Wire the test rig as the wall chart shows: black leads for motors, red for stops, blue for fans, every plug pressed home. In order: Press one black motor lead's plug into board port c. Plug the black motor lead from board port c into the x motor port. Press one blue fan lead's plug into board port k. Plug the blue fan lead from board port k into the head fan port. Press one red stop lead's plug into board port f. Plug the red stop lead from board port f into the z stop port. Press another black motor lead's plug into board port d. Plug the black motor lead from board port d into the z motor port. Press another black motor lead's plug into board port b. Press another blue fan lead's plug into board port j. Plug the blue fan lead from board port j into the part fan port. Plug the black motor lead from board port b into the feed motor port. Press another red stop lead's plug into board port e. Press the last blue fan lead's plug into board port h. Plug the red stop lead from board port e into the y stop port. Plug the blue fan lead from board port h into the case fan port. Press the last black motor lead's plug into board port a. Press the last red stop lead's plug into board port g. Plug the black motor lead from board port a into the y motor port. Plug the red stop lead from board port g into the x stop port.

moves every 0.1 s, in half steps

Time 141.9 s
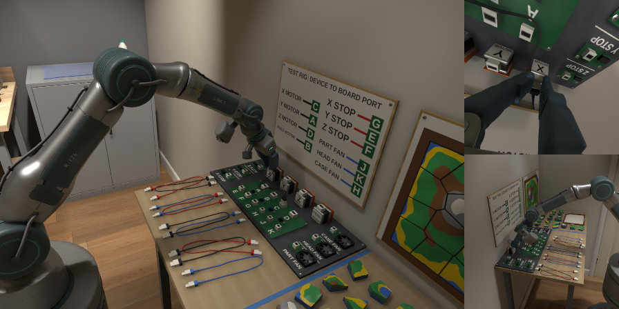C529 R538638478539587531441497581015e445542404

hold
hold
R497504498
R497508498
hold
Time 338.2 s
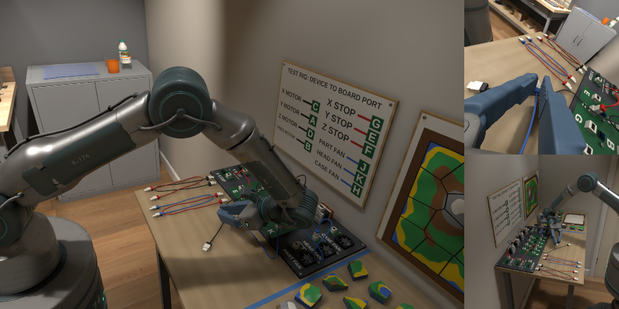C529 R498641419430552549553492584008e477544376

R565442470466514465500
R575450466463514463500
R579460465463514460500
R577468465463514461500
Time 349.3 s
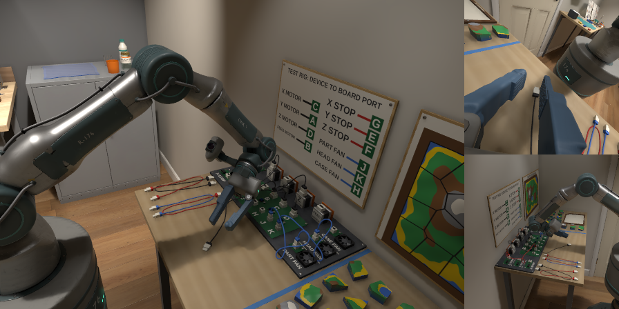C529 R492636397454546424412487546028e463541408

R471546496500490510500
R483536497
R493522497
R497510495
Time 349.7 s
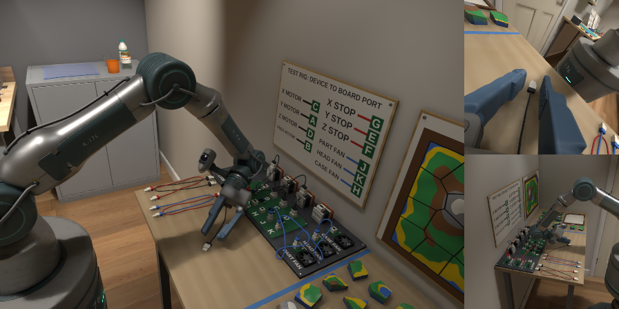C529 R488645396455544422411483542028e464545411

R497502495
R498500497
hold
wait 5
R498496497
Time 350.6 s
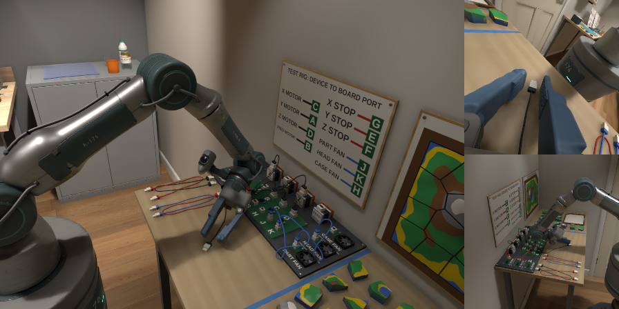C529 R488645396455544422411483542028e464545411

hold
hold
hold
R498500497500498500493
R497504495499498498500
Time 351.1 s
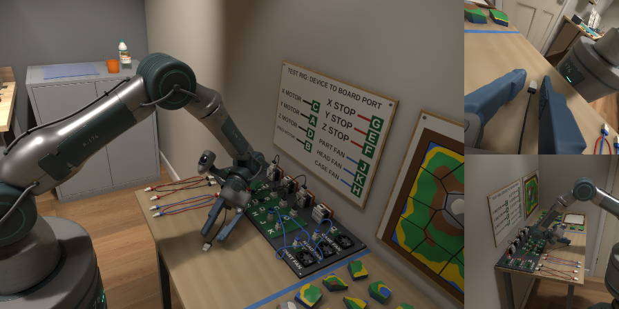C529 R488645396456544422410483541028e464545411

R496508493498496497500
R494508492498496497500
R495508492
R496506493
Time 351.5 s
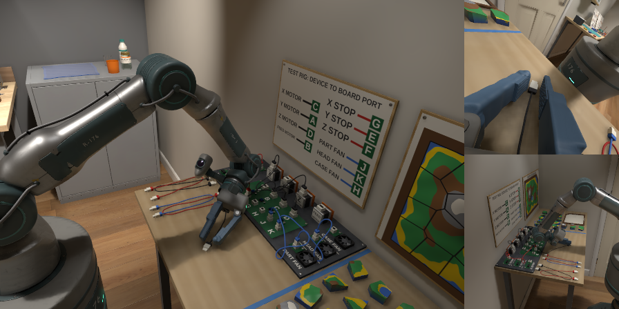C529 R487648395458544420409485540021e464546412

R496508493
R496508493
R496508493
R498506492
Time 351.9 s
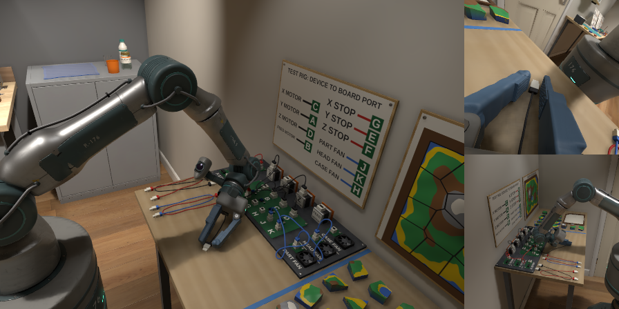C529 R486650394458544421409485540021e465546412

R498504492
R497504495
R497498499
hold
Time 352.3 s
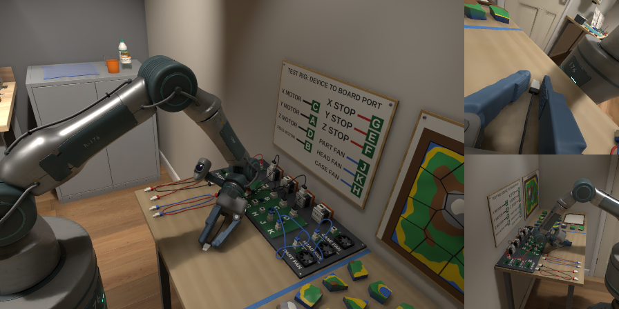C529 R486650393458544420409486540021e465547412

hold
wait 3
R498498497500500500478
hold
hold
